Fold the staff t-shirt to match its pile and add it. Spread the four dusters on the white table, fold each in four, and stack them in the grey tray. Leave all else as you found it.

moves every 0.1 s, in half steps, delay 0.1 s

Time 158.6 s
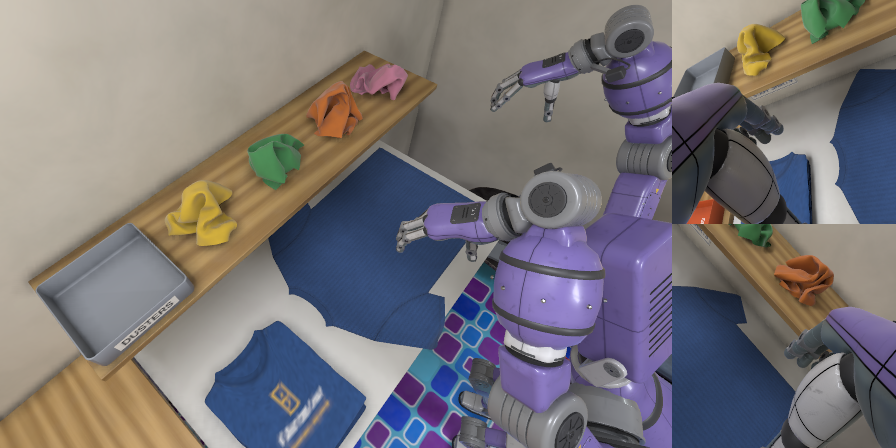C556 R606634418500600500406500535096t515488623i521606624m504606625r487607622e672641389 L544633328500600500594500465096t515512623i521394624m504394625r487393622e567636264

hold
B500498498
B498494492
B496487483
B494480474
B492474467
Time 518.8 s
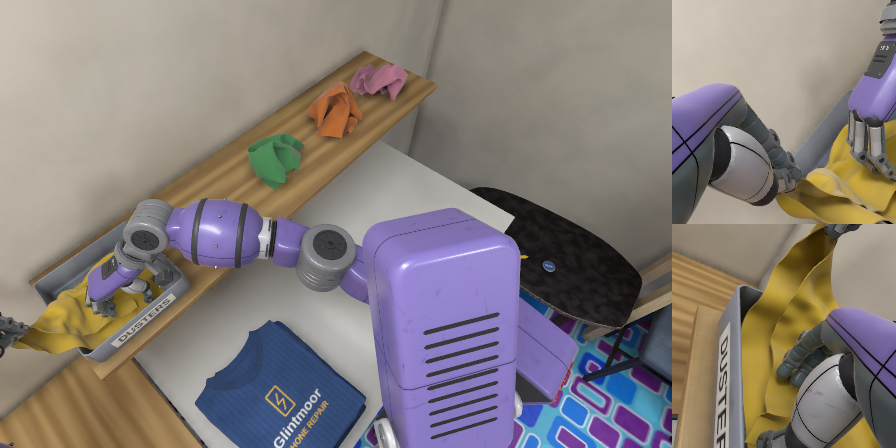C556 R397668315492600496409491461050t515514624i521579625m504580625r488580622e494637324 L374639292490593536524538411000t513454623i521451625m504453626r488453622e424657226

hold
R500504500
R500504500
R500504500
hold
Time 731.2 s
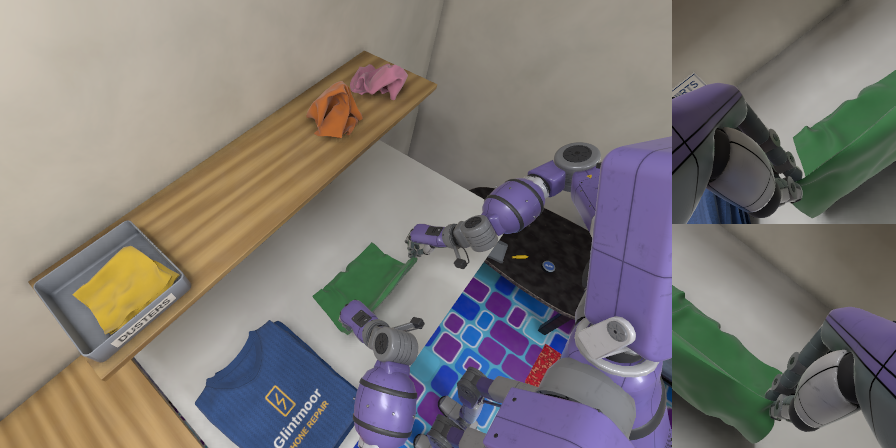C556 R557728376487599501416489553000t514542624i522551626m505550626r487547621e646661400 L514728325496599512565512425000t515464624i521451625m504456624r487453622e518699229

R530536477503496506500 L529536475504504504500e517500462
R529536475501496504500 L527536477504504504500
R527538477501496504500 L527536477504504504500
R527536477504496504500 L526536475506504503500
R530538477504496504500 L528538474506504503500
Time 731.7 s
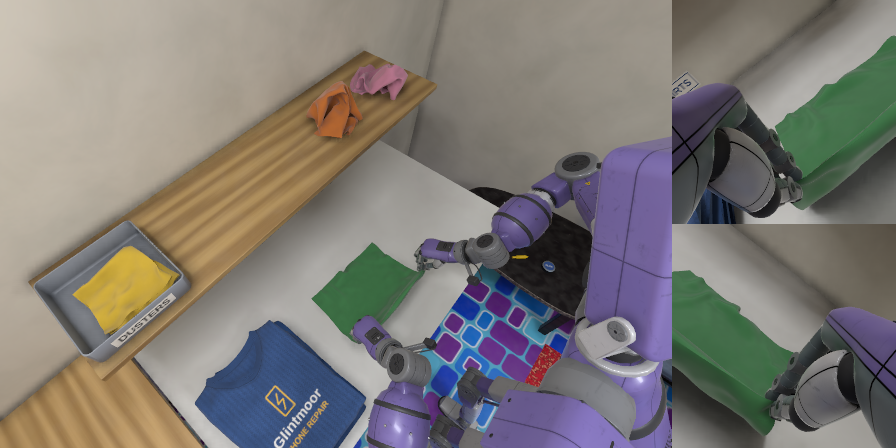C556 R564737369483598503415484550000t514542624i522551626m505550626r487547621e651668398 L521737319493598516562517423000t515464624i521451625m504456624r487453622e523700219

R530536477503496506500e513518493 L529538475504504504500
R529536478503496506500e513518493 L529536475503504503500
R527536477 L526536475501502501500
R529538475 L526536475
R527536477 L527536477
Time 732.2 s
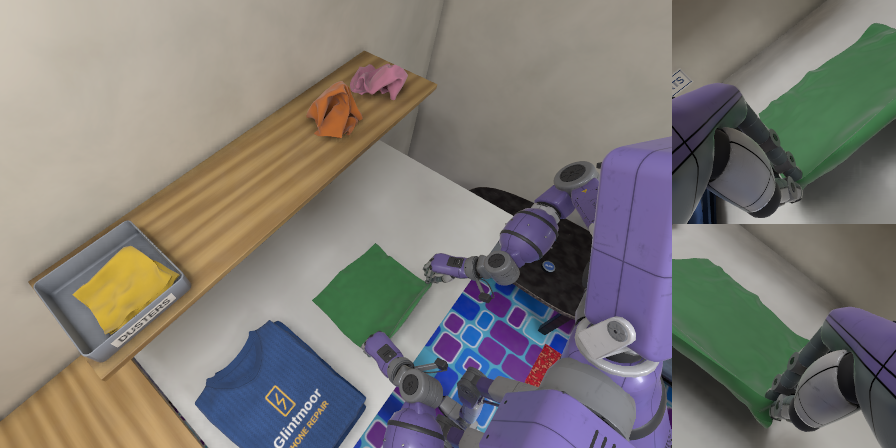C556 R571746363479598505414479547000t514542624i522551626m505550626r487547621e654674396 L528746313491598519559521422000t515464624i521451625m504456624r487453622e529701211

R529534478 L527534477
R523528481 L523528481
R517522486 L516522485
hold
R503504497
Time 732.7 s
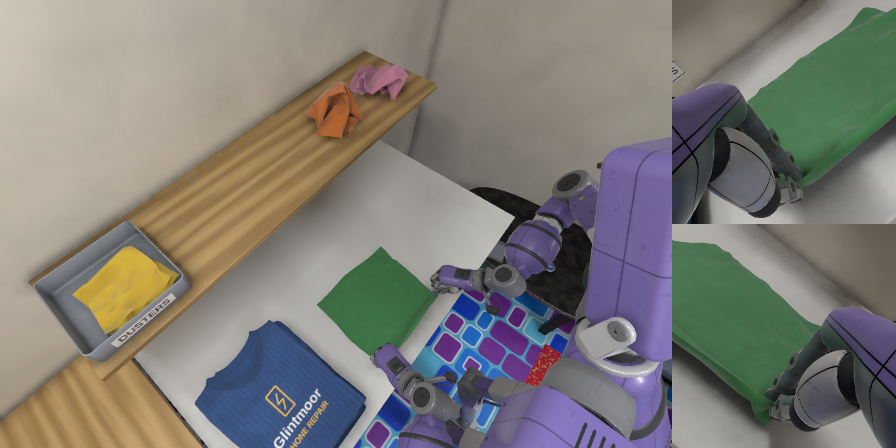C556 R577754358479598505414479547000t514542624i522551626m505550626r487547621e656679394 L534754308491598519559521422000t515464624i521451625m504456624r487453622e534702206

R500500500
hold
Rt508541475 Lt506459477
R500498500t505530484i497482491m500493495r500505501 Lt504469485i498517491m501502497r500495500
Rt503504496i499502498m499508498r499515501 L499498499t501492497i500497499m500487501r499485501
R501496501t502485500i499516500m500514500r500517501 Lt500509500i500483501m500477502r500483501
Rt502481501i499516499m500516500r501511499 L499496499t500513501i500481500m499482501r500483500
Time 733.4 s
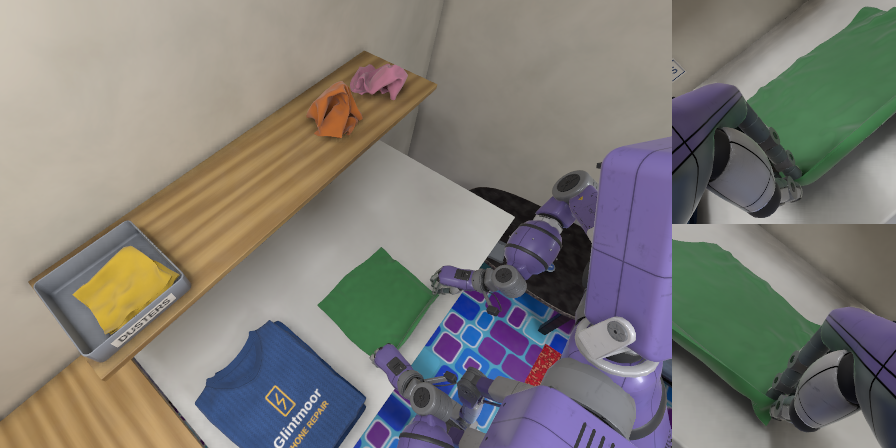C556 R577754358479598505414479547000t513542623i522553626m504552625r487552622e656679394 L534754308491598519559521422000t515463624i521449625m505452623r487447622e535702206

R500496500t501480502i499516499m500514501r501510499 Lt499516502i499483500m500485501r501491499
R500496500t500492501i500506500m500506501 L501496499t500507500i500493499m500494500
R500496500t500499500i500501500m500502500 L501496499t500501500i500499500m500498501
R500496500 L500494500i500502500
R503494500 L500494500m500501500
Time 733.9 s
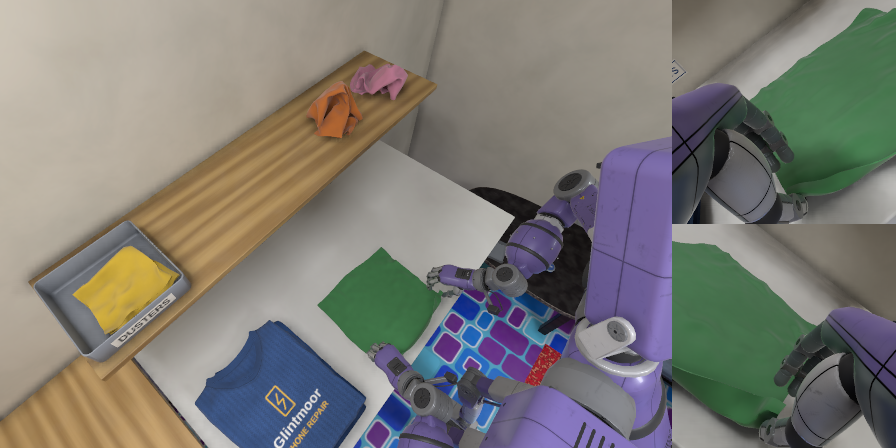C556 R577753358479598505414479547031t515524625i521570625m504569626r487569621e657679394 L534753308491598519559521422030t515475624i521430625m504431625r487431622e534702206

R503492500i500499500 L499492499i500501500
R503488500 L500488497
R503484500 L500484497
R504480502e504486504 L500480494
R504478502e506484503 L500478494
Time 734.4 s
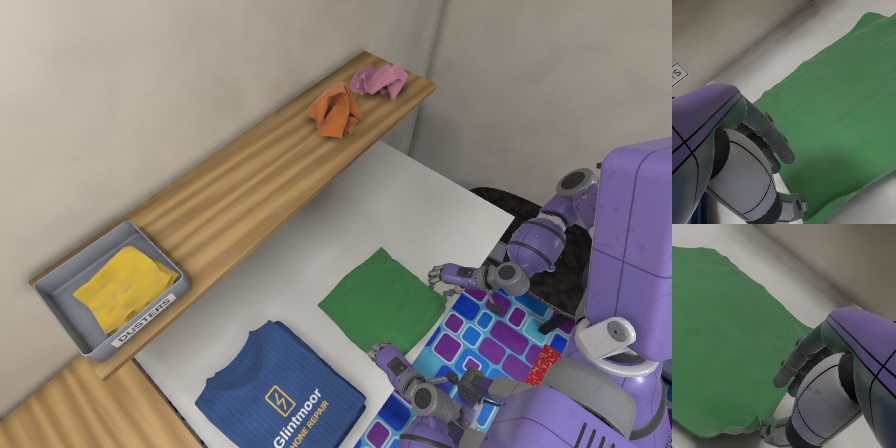C556 R578750359479598505414479547029t515525624i521568625m504569625r487569621e658678394 L534750307491598519559521422028t515475624i521432625m504432625r487431622e534701205

R504474502e510484502 L500474494
R507474502e513484502 L500474494
hold
R501494501 L499494499
hold
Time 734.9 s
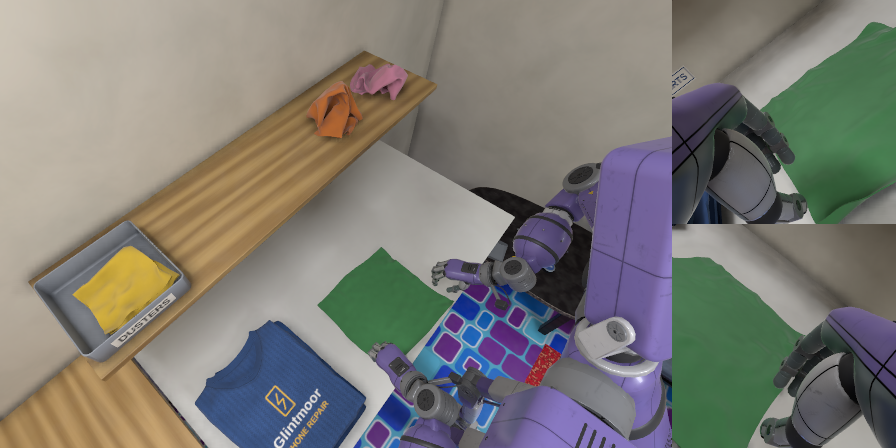C556 R579744359479598505414479547029t515525624i521568625m504569625r487569621e660674395 L534745306491598519559521422028t515475624i521432625m504432625r487431622e532698204

hold
hold
hold
R486494511499504499500 L487494515499498499500
R468488525497506497500 L471488530497498497500e479506531
R448484544497510494500 L451482550496496496500e469510552
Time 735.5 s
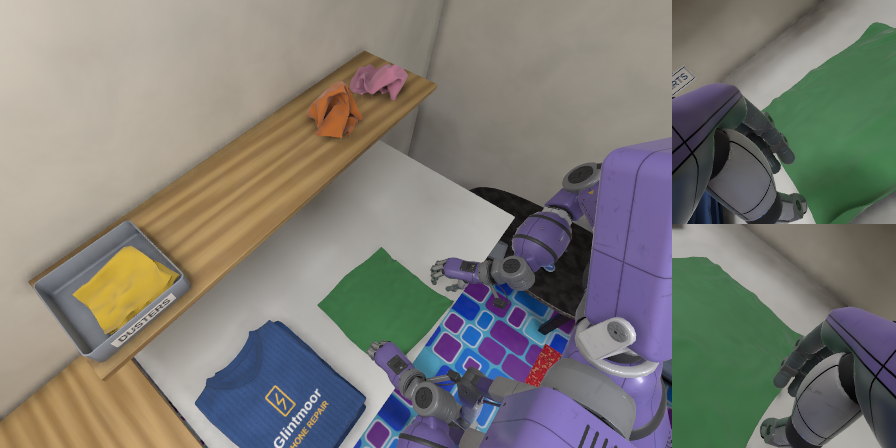C556 R577743360480598505415480548029t515525624i521568625m504569625r487569621e660674395 L532744308492598519560520422028t515475624i521432625m504432625r487431622e531698205

R438484554496512493500 L440484562494496494500
R432486556495514491500 L433486569494496494500
R432490556495514491500 L433488569494496494500
R434494555496514493500e445486509 L433494569494494494500
R435498554494514494500e443486507 L433498569493494493500
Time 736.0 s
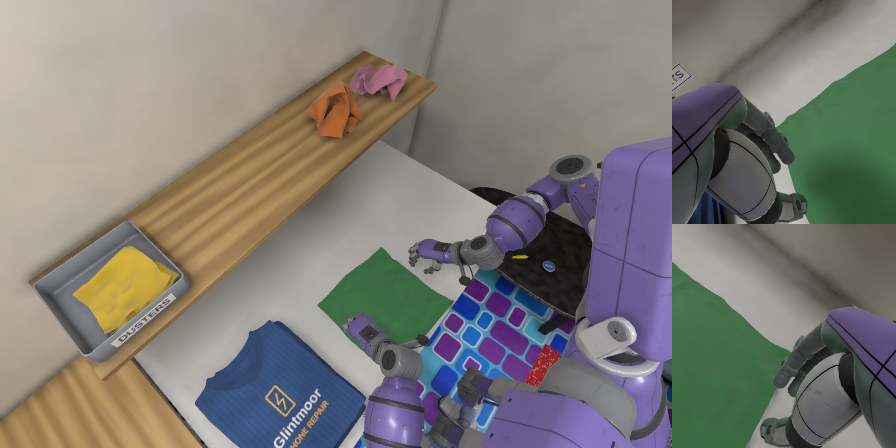C556 R561741374487599503420488558029t515525624i521568625m504569625r487569621e649670398 L516740324496599513563513424028t515475624i521432625m504432625r487431622e524702222

R438506554494514494500e445492503 L435506568492496494500
R439516552493516493500e443500499 L436514569493496496500
R439524552493516493500e441506496 L436524569494494494500
R444532548494514494500e444510493 L439532564494494494500
R455530540497512494500 L449532551494496494500
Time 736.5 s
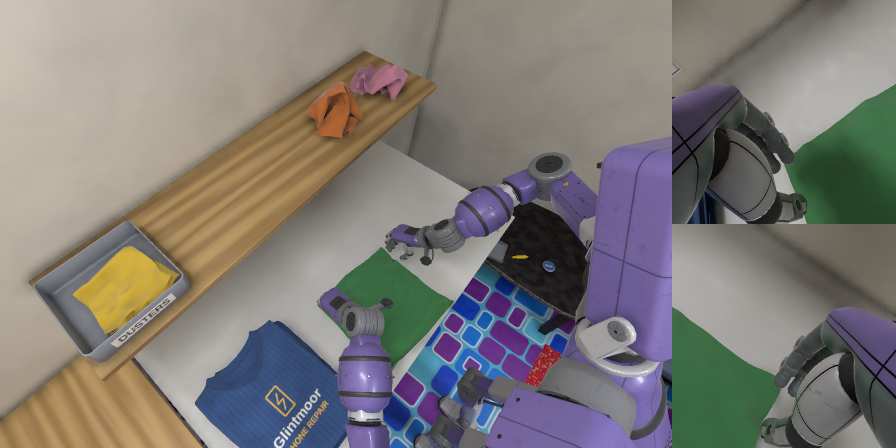C556 R546745388494600498428497569029t515525624i521568625m504569625r487569621e634668398 L499744342502600506567503426028t515475624i521432625m504432625r487431622e519704243

R467520529497510497500 L464524537
R484514515 L481516521497498500500
R494504506500502500500
L500500500
hold
